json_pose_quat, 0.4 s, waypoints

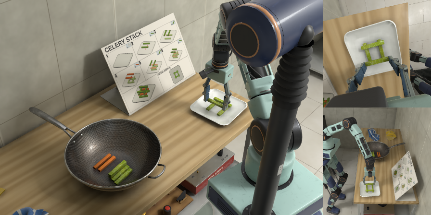R 528 -232 65, 0 0 -100, -96 -29 0, 80. Base. Camera -525 738 1204, 64 -43 -64, -56 -83 0
{"arm": {"position": [0.528, -0.232, 0.065], "rotation": [0.002, -0.802, 0.598, 0.000], "gripper": 0.080}, "base": [0.000, 0.000, 0.000]}

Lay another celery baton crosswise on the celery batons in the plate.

{"arm": {"position": [0.527, -0.232, 0.061], "rotation": [0.002, -0.802, 0.597, -0.001], "gripper": 0.077}}
